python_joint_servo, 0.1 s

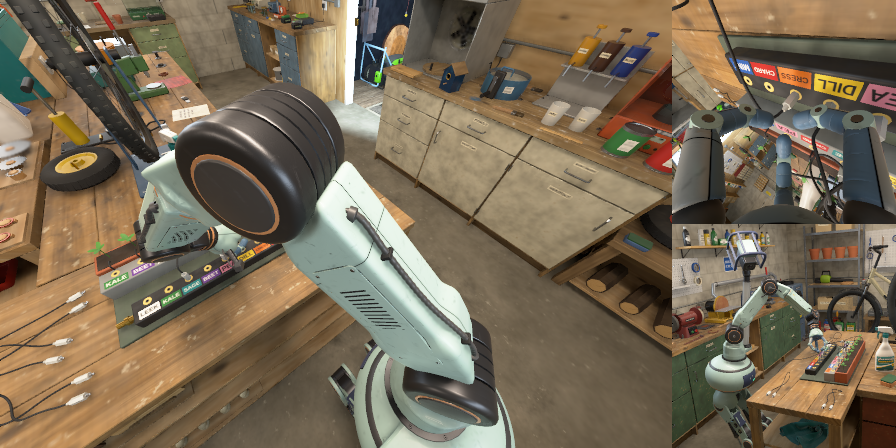R joints -33 28 100 -53 60 10, 492 141 983, 33 -54 -77, 59 76 -28, 24, tips 0 -21 132, 17 10 132, -18 10 133. Torso joints 267. Base. Camera 34 165 1510, 50 -37 -78, -60 -80 0
arm.servo_j([-0.581, 0.490, 1.749, -0.933, 1.049, 0.174])
arm.gripper.move(0.024)
arm.move_thumb(0.000, -0.021, 0.132)
arm.move_index(0.017, 0.010, 0.132)
arm.move_middle(-0.018, 0.010, 0.133)
torso.move(0.267)
base.move(0.000, 0.000, 0.000)

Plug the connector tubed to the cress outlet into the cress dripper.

arm.servo_j([-0.613, 0.434, 1.712, -0.863, 1.126, 0.103])
arm.gripper.move(0.026)
arm.move_thumb(0.000, -0.022, 0.132)
arm.move_middle(-0.018, 0.011, 0.132)
